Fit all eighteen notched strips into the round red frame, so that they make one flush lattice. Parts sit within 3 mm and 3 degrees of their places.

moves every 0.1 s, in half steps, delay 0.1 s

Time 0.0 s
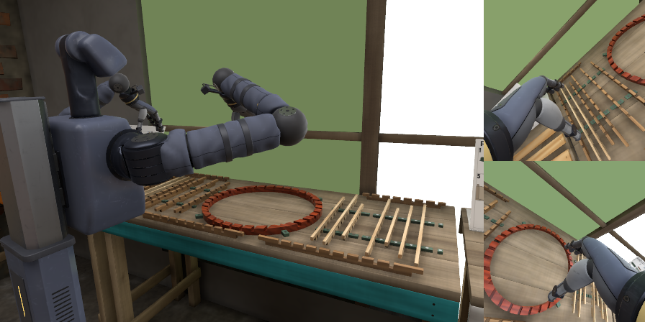C513 R499546538500600500561500579096t515488623i521606624m504606625r487607622l472604602e526526455 L404545594500600500439500421096t515512623i521394624m504394625r487393622l472396602e318536581

hold
R500494500 L500494500
R500482500e500482500 L500482500e500482500
R500468500e500466500 L500466500e500466500
R500454498e500456500 L500454498e500456500
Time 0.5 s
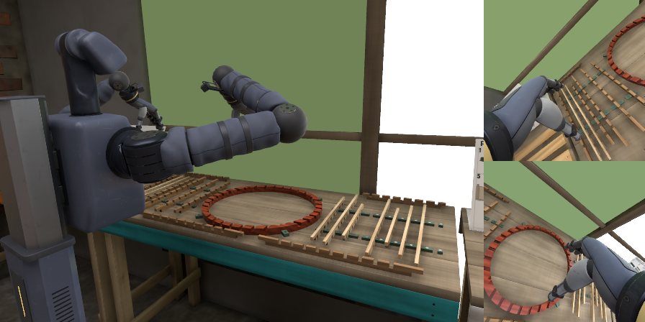C513 R500542538500600500561500579096t515488623i521606624m504606625r487607622l472604602e526522455 L404541594500600500439500421096t515512623i521394624m504394625r487393622l472396602e318532581

R500448498e498454502 L500448498e504454501
R500456500e500460502 L500456500e502460502
R500460500e500460500 L500460500e500462500
R500460500e500460500 L500462500e500460500
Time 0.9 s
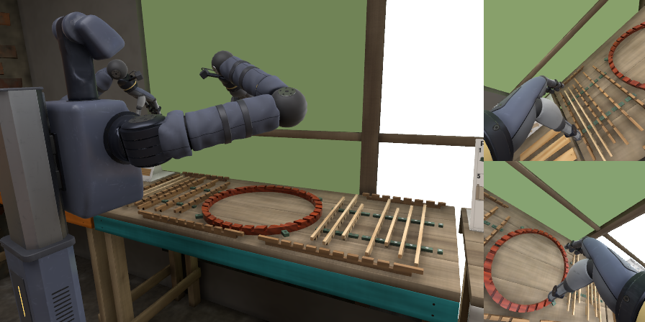C513 R499532538500600500561500579096t515488623i521606624m504606625r487607622l472604602e526513455 L404530594500600500439500421096t515512623i521394624m504394625r487393622l472396602e319522581

R500460500e500460500 L500460500e500460500
R500464498e500462500 L500464498e498462498
R500476498e502468498 L500474498e493466497
R500490500e502484498 L500490500
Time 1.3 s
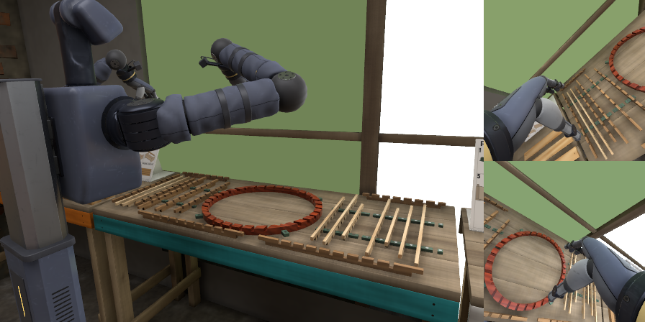C513 R499524538500600500561500579096t515488623i521606624m504606625r487607622l472604602e526504455 L403523594500600500439500421096t515512623i521394624m504394625r487393622l472396602e318514581

hold
hold
hold
hold
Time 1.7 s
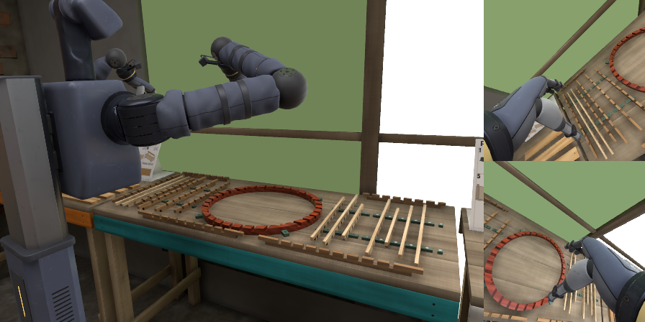C513 R500524538500600500561500579096t515488623i521606624m504606625r487607622l472604602e526504455 L404523594500600500439500421096t515512623i521394624m504394625r487393622l472396602e318514581

hold
Rr500498500
Ri501500500m501500500r500475500l501490505
Ri502500500m502500500r501445484l504460505
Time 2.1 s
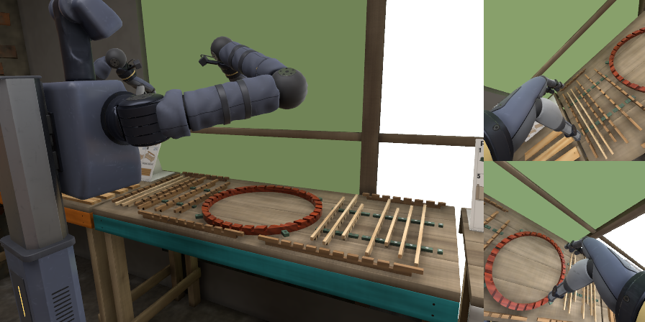C513 R500524538500600500561500579096t515488623i522605624m504606625r487591622l472598605e526504455 L404523594500600500439500421096t515512623i521394624m504394625r487393622l472396602e318514581

Ri502500500r502441459l507438483
Rr502462446l506448457
Rr501487462l503476456
Rl500497473
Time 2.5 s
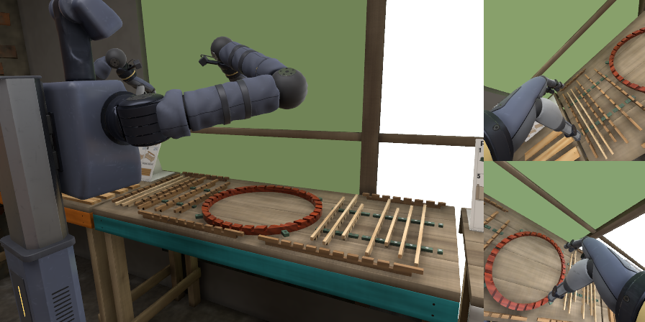C513 R499524538500600500561500579096t515488623i523606624m506606625r489540570l479538570e526504455 L404523594500600500439500421096t515512623i521394624m504394625r487393622l472396602e318514581

Rr501500496l500500493
Rl501500498
Rl501500498 Lr500502501
Rl501500498 Li501500500m501500500r500525500l501510505
Rl500500499 Li502500500m502500500r501555484l504540505
